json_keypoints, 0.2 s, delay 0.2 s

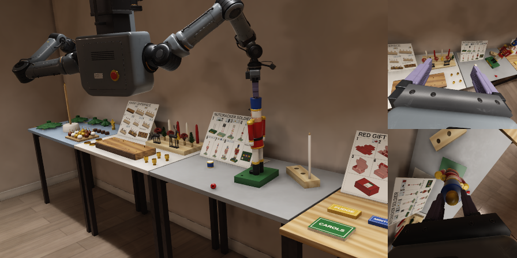R 417 -504 1232, 0 0 -100, -93 -37 0, 41. L 385 452 1428, 69 -55 -48, -62 -78 0, 94. Base. Camera -1369 -1187 1532, 84 49 -23, 49 -87 -7
{"right": {"points": [416.6, -503.6, 1352.2, 445.0, -492.5, 1232.2, 388.5, -515.0, 1232.2]}, "left": {"points": [302.3, 517.4, 1485.5, 349.2, 407.3, 1428.0, 420.1, 496.5, 1427.9]}, "base": [0.0, 0.0, 0.000]}

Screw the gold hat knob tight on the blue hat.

{"right": {"points": [416.6, -503.8, 1352.2, 426.7, -475.0, 1232.2, 406.8, -532.5, 1232.2]}, "left": {"points": [302.3, 517.5, 1485.6, 349.2, 407.3, 1428.1, 420.1, 496.6, 1428.0]}}
